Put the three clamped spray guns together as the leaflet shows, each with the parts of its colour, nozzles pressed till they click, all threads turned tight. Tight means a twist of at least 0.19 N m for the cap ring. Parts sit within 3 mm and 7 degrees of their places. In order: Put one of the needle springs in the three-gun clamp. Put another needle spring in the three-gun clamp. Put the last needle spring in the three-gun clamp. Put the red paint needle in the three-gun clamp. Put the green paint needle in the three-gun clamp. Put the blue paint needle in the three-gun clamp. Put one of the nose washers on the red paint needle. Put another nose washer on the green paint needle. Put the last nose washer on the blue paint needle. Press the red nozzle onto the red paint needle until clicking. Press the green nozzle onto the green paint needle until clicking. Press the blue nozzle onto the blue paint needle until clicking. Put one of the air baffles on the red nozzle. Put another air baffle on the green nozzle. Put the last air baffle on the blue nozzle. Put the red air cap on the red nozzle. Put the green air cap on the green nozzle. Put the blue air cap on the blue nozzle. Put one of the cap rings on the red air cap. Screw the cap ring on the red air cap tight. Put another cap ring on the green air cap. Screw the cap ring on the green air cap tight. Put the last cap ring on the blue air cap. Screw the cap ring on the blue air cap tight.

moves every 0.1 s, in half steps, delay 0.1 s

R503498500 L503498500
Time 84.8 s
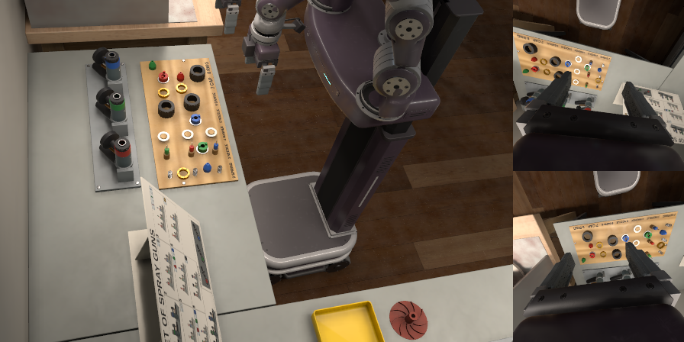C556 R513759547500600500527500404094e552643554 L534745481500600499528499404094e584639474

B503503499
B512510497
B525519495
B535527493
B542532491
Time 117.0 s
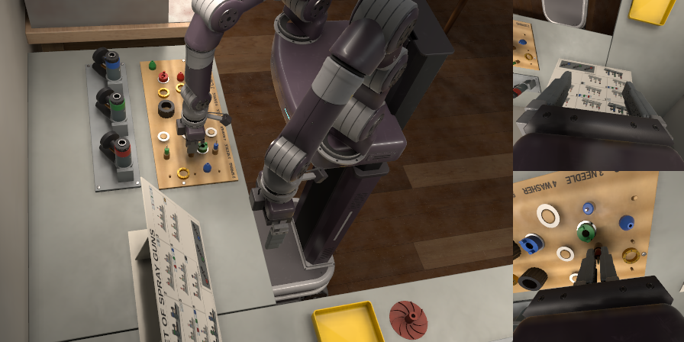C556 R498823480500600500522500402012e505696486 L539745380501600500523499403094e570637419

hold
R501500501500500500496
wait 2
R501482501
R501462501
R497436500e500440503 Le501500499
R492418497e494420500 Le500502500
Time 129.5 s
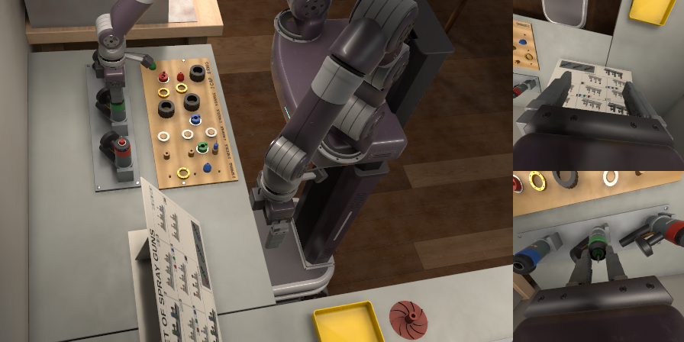C556 R444794499500600500522500403028e490685510 L539745380501600500523499403094e569637418

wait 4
R506484500
R513472499
R534472495
R563480490
R585492485
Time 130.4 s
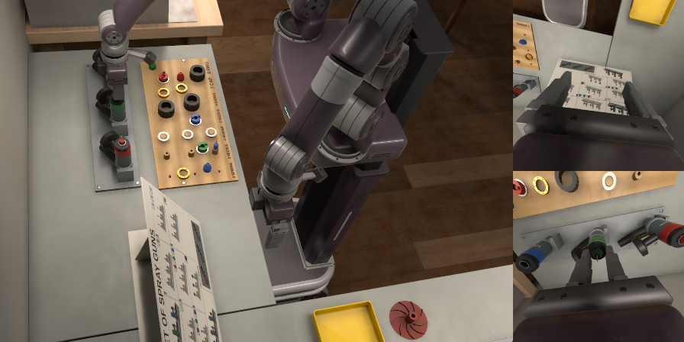C556 R449790498500600500522500403028e494678509 L539745381501600500523499403094e569637418

R598506481
R604514479
R605520480
R604524482
R604528482
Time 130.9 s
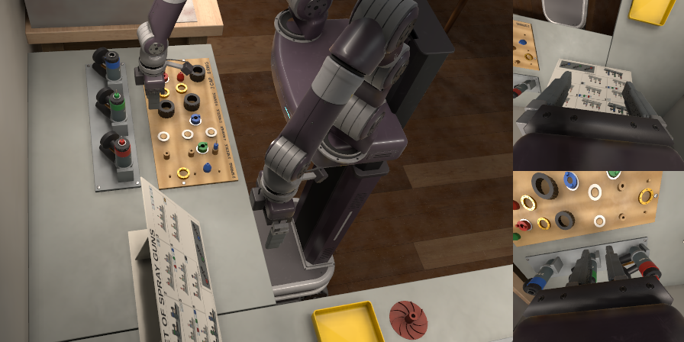C556 R475793492499600500522500403028e502671502 L539745380501600500523499403094e569637418

R601530482
R601532482e517512454 Le500502500
R601538482e516522444
R597542483e520532440
R588548485e523544440
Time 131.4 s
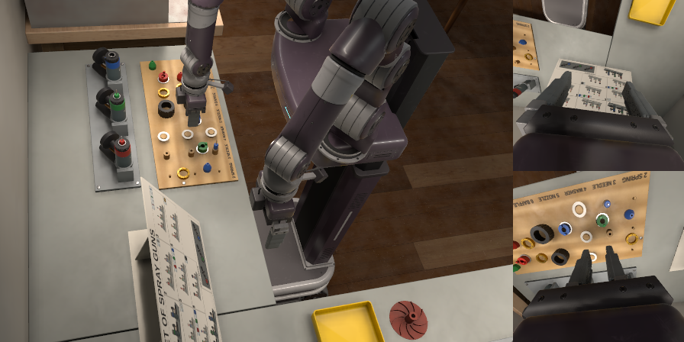C556 R502802487500600500523500403028e508676489 L539745380501600500523499403094e569637418

R577550485e520552443
R551548490
R524542496
R508530500
R501516501
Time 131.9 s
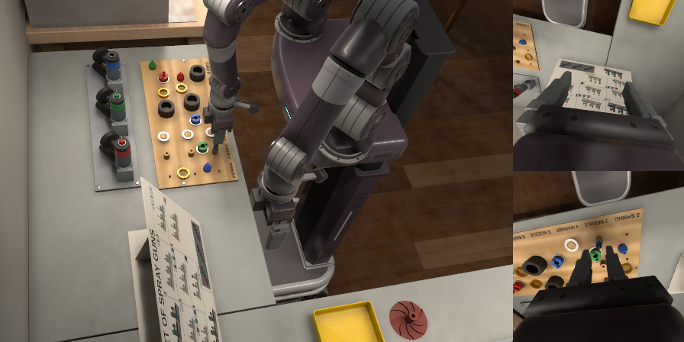C556 R516814484500600500522500403028e510688479 L540745380501600500523499403094e569637418

R501506501
hold
hold
hold
R499508501
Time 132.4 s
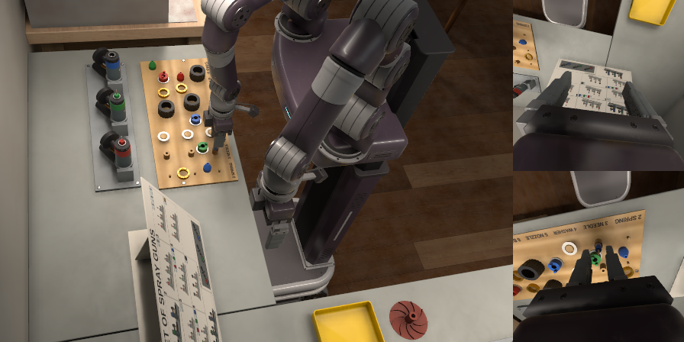C556 R516816484500600500523500403028e510689479 L539745380501600500523499403094e569637418

R499518501
R500524503
R500524503
R500520503
R501514501
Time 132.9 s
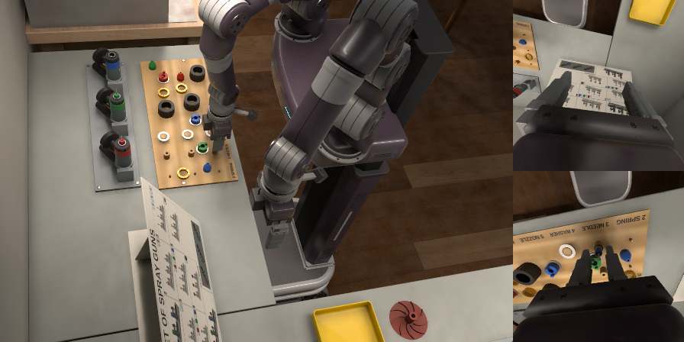C556 R516821484500600500523500403028e509695478 L539745380501600500523499403094e569637418

R501508501
hold
hold
R503500503500500500481
hold
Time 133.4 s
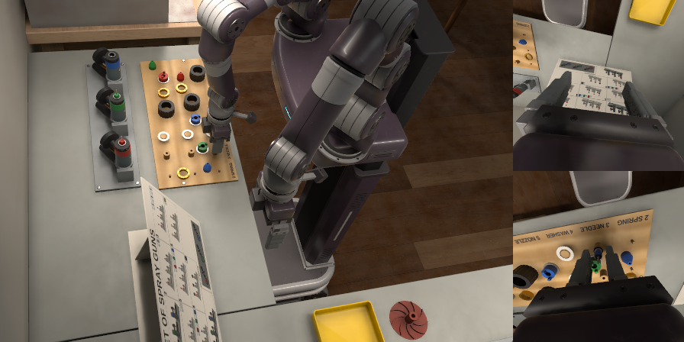C556 R516823484500600500523500403027e509696478 L539745380501600500523499403094e569637418

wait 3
R501498501500500500496
hold
hold
R501484501
R501464504
R497438506
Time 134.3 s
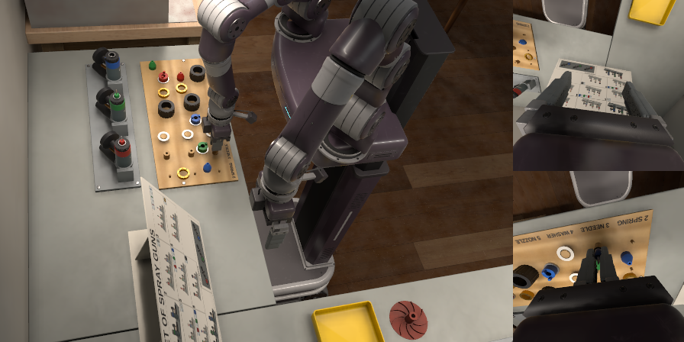C556 R516821484500600500523500403012e509692478 L539745380501600500523499403094e569637418

R491420508
R477410519
R461410531
R444420542
R432430548
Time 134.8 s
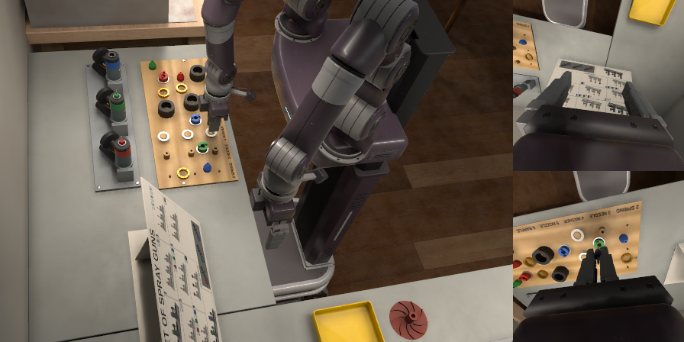C556 R509799489500600500523500403012e510670492 L540745380501600500523500403094e569637418

R425440552
R422450554
R416458557
R413464560
R412470561
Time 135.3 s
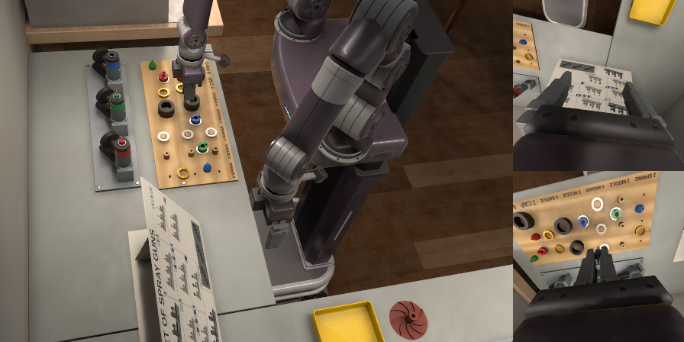C556 R489786502501600500523499403012e506661510 L539745380501600500523500403094e569637418

R411474563501500501500
R412480561
R412484561
R411488563
R411492563
